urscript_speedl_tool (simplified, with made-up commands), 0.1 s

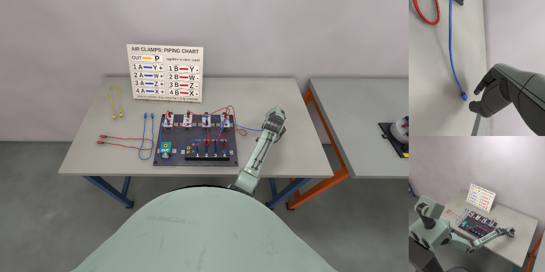R 403 765 595, 70 70 14, -17 -3 98, 10, tips 19 36 149, 21 76 150, 8 53 90, -13 48 80. Base. Head 0 56. Camera 811, 0 83 56, 100 0 0

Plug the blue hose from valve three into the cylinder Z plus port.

speedl(in_tool([0.067, -0.005, 0.038, 0.03, -0.57, 0.03]), a=5)
rq_move(232)
set_thumb([0.000, 0.000, 0.000])
set_index([0.000, 0.000, 0.000])
set_middle([0.000, 0.000, 0.000])
set_ring([0.000, 0.000, 0.000])
set_base([0.000, 0.000, 0.00])
set_head([0.00, 0.00])
